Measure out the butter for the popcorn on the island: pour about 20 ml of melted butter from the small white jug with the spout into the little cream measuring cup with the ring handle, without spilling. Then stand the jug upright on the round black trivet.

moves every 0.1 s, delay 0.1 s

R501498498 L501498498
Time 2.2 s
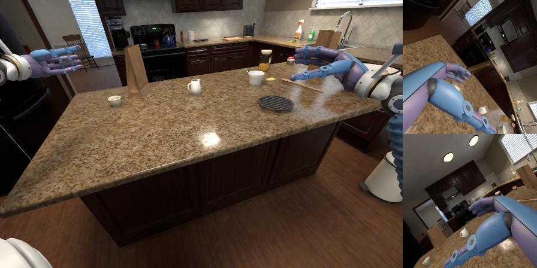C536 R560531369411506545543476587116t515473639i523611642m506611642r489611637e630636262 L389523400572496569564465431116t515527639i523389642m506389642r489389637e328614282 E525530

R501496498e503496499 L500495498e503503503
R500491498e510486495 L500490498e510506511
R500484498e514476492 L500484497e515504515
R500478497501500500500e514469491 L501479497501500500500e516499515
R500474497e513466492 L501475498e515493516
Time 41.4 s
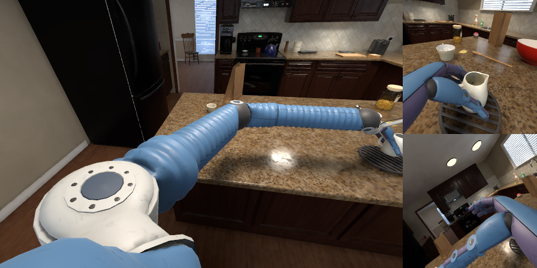C535 R629530324445506583580476555116t515473639i523611642m506611642r489612637e648618179 L695615382563567461447502415071t514502643i523417643m506414643r489417639e525578388 E554534

L499515498504500502500
L499516498
L499512499
L499507499e504502497
L499503499e505501497
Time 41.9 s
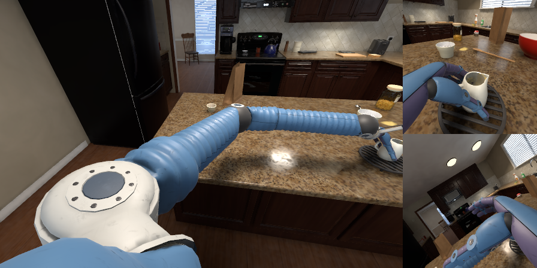C535 R629530324445506583580476555116t515473639i523611642m506611642r489612637e648618179 L695623382562570464447503416071t514502643i523417643m506414643r489417639e526581387 E554534

L499500499
hold
Lt502469503r501507499
hold
Lt501476503i498517497m500510498r500505499
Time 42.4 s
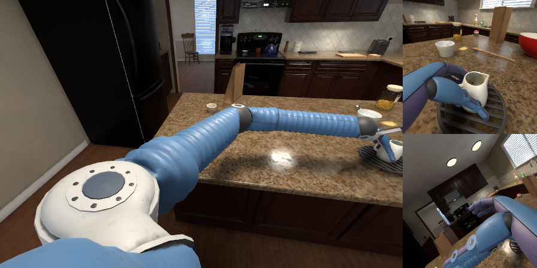C535 R629530324445506583580476555116t515473639i523611642m506611642r489612637e648618179 L695623382562570464447504416071t514502643i523417643m506414643r489417639e526581387 E554534

Lt500492502i499506500m500503500r500502500
Lt499500500i500499500m500499500r500499500
Lt499501501
Lt499502502m500499500r500499500
Li500499500r500499500
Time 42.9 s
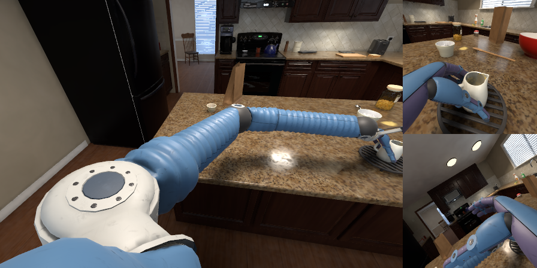C535 R629530324445506583580476555116t515473639i523611642m506611642r489612637e648618179 L695623382562570464447504416075t514504643i523415643m506412644r489416639e526581387 E554534

Lt500503498i500497500m500497500r500497500
Lt500509497i500491499m500492499r500492499
Lt501508497i500490499r500490499
Lt501507498r500491499
Lt501504499
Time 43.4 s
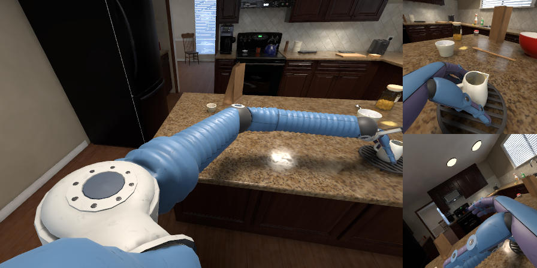C535 R629530324445506583580476555116t515473639i523611642m506611642r489612637e648618179 L695623382562570464447504416093t514513642i523405642m506404643r489406638e526581387 E554534

Lt500501499
L498498500
L495494501t500504498i500496500m500496499r500496500
L491490504t500508499i500493500m500493499r500493500
L485483508t500508499i500490500m500490500r500490500
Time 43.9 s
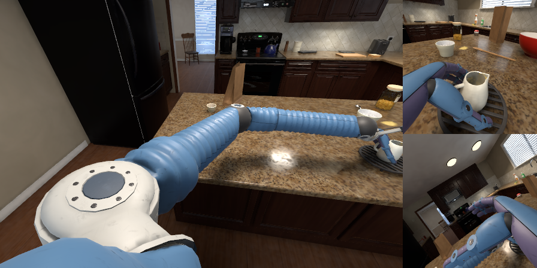C535 R629530324445506583580476555116t515473639i523611642m506611642r489612637e648618179 L694622382562570464446504416100t515517641i523401642m506401642r489401638e524580388 E554534

L480477511t501508497i500490500m500490500r500490500
L475467513i500493500m500493500r500493500e482484513
L472459515e478478515
L473453515t500502500e480477513
L477453512e482479510
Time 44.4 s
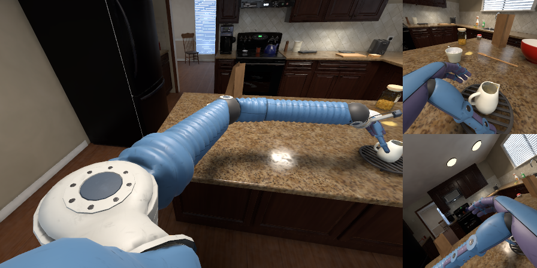C535 R629529324445506583580476555116t515473639i523611642m506611642r489612637e648618179 L683606389562570464447504415116t516527638i523389642m506389642r489389638e512571395 E554534

L483459509e488481507
L487472506
L493484503
hold
hold
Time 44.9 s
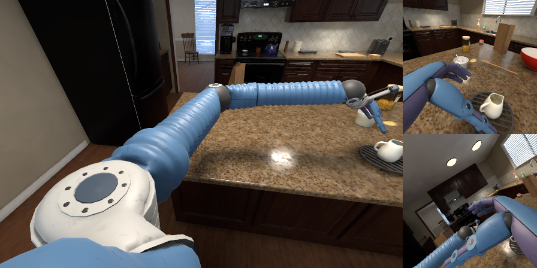C535 R629529324445506583580476555116t515473639i523611642m506611642r489612637e648617179 L676591393562570464447504415116t515527638i523389642m506389642r489389638e507564398 E554534

hold
hold
hold
L500498497
hold
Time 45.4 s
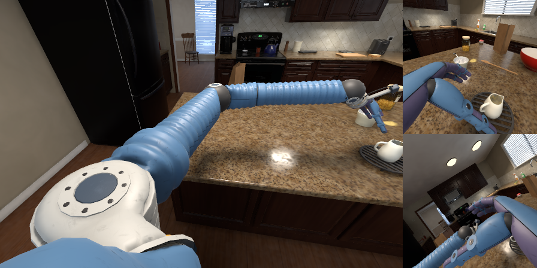C535 R629529324445506583580476555116t515473639i523611642m506611642r489612637e648617179 L676591393562570464447504416116t515527638i523389642m506389642r489389638e507564398 E554534

hold
hold
hold
hold
hold
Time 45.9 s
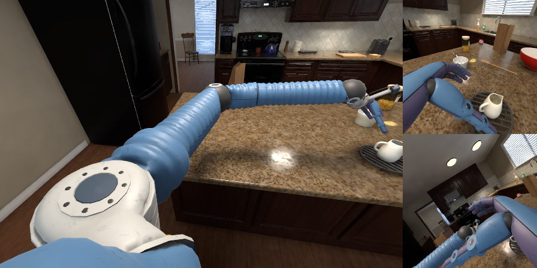C535 R629529324445506583580476555116t515473639i523611642m506611642r489612637e648617179 L676591393562570464446504416116t515527638i523389642m506389642r489389638e507565398 E554534

hold
L499497498
hold
L499498499
hold
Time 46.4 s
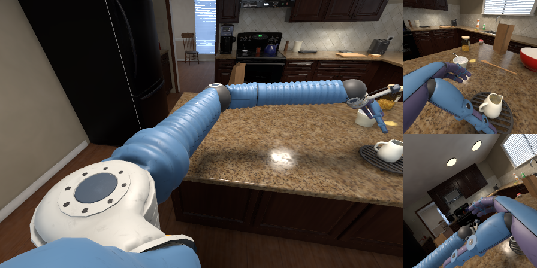C535 R629529324445506583580476555116t515473639i523611642m506611642r489612637e648617179 L676591392562570464447504416116t515527638i523389642m506389642r489389638e507564398 E554534

hold
hold
hold
hold
hold
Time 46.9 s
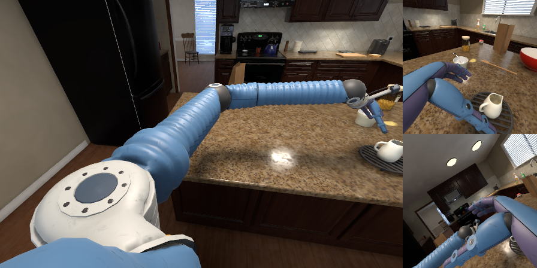C535 R629529324445506583580476555116t515473639i523611642m506611642r489612637e648617179 L676591392562570464447504416116t515527638i523389642m506389642r489389638e507565398 E554534

done
